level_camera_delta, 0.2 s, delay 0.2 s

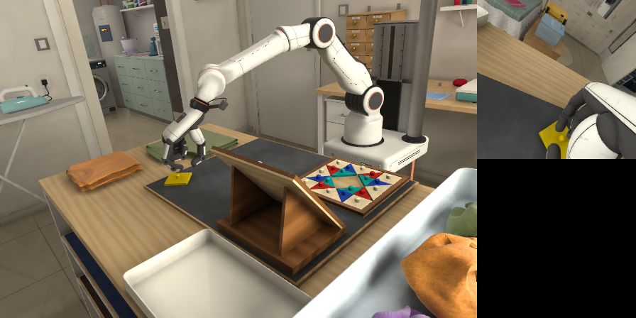R -212 452 997, 2 100 0, -90 2 -43, 11, tips 24 43 155, 25 90 157, 9 62 105, -14 57 94, -30 56 84. Base. Camera 510, -4 40 92, 99 10 0

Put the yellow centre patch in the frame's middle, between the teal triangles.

R456521515500495501501t500500500i500500500m500500500r500500499l500500500 B500500500
